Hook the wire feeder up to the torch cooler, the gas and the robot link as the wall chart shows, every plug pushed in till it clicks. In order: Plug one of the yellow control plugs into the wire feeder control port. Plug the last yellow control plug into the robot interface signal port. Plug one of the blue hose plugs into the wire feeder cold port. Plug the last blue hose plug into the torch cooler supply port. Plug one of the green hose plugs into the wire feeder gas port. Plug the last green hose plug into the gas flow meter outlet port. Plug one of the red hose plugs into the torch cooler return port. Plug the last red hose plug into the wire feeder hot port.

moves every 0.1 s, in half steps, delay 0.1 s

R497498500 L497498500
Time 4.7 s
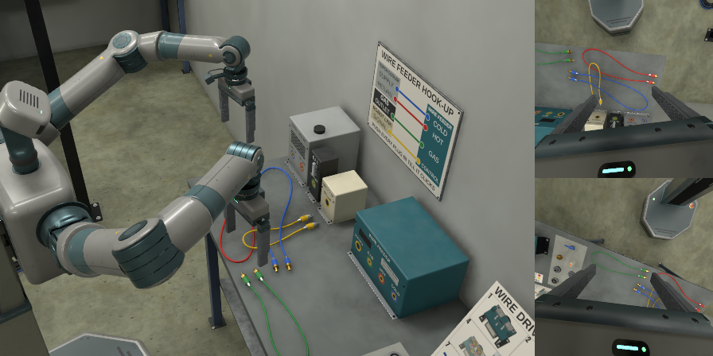C540 R489763497500600500442500581128e448690422 L479761618500600500442500582128e398707643

B504499496
B513498486
B526496472
B537494461
B545492453
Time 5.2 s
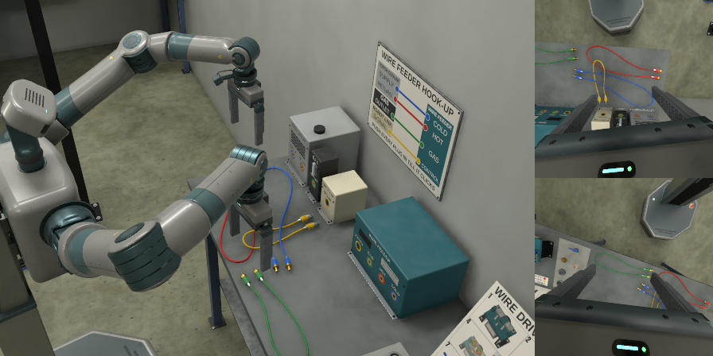C540 R496763490500600500449500586128e450690420 L497761611500600500449500586128e415707642

B548491450
B546491450
B540493457
B530495467
B518497480
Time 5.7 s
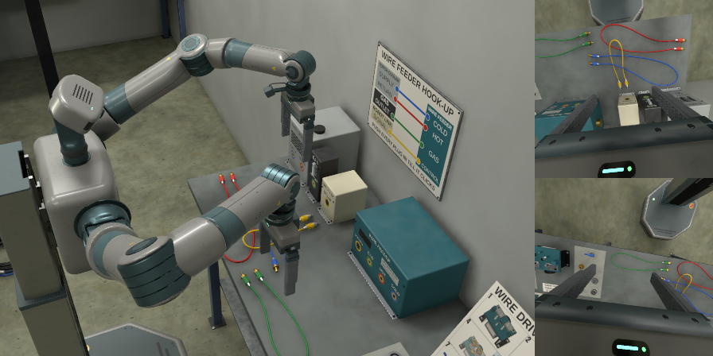C540 R508764475499600500462500593128e451690412 L527761595500600500462500593128e452706638

L490496505
hold
hold
hold
hold
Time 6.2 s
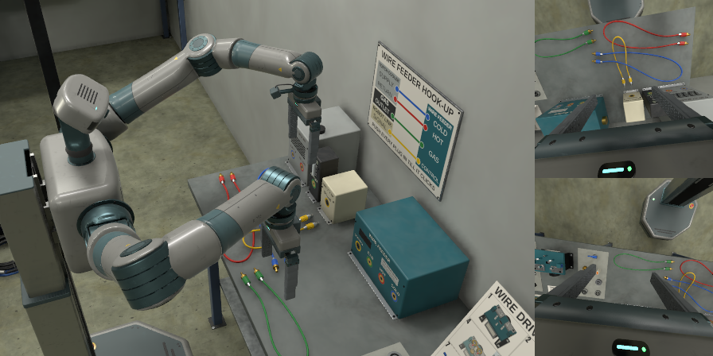C540 R508763474500600500463500593128e451690411 L527761594500600500464500593128e455707637

hold
hold
hold
hold
hold
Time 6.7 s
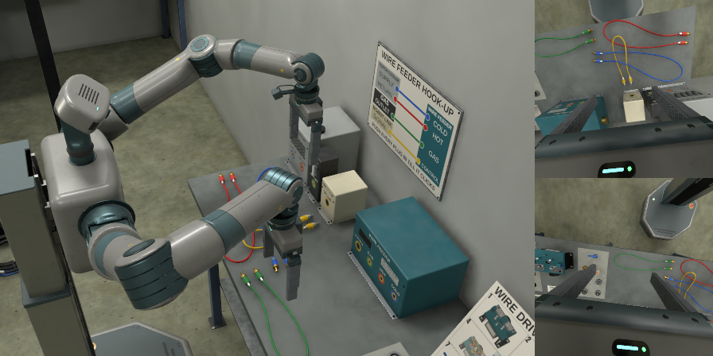C540 R508763474500600500463500593128e451690411 L528761594500600500463500593128e456707637

hold
hold
R497498500
R497498497501502499500
R498500493
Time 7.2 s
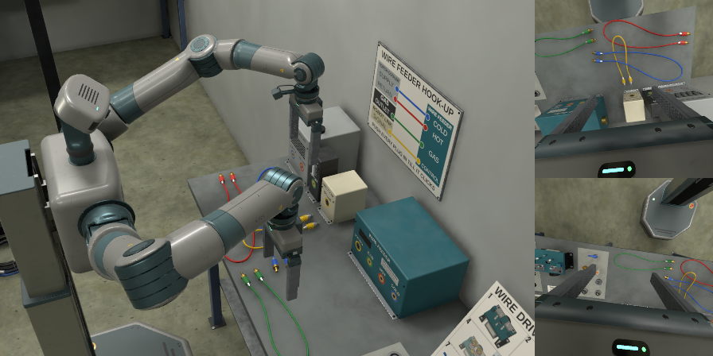C540 R509763474500600500463500593128e451690411 L528761594500600500464500593128e456707637

R501502487504506498500
R505504480504508498500
R507508474507510498500
R510510468508512497500e489528474
R512514465508514497500
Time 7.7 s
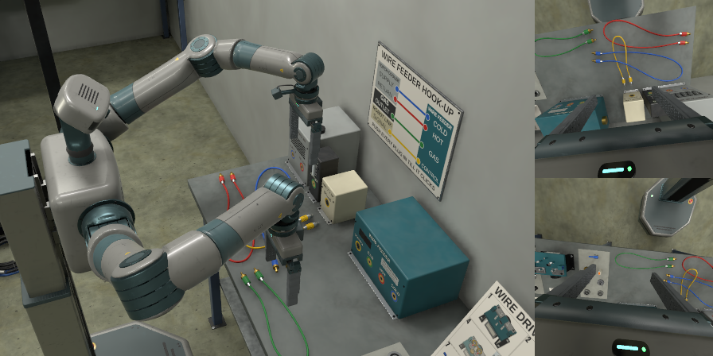C540 R510765470501600504468497595128e449694407 L528761594500600500463500593128e456707637

R512520463511516497500
R514524461511518497500
R515530460514518496500
R516536458514520496500
R518542459515520498500
